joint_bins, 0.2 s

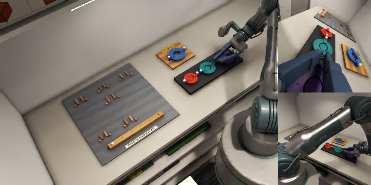R joints 48 52 94 44 84 10, 461 -224 57, 16 86 -48, 97 -5 23, 9. Torso joints 145. Base. Camera -142 602 1074, 54 -30 -78, -60 -79 -11

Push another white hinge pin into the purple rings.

128 129 128 128 127 128 19 128 128 128 128
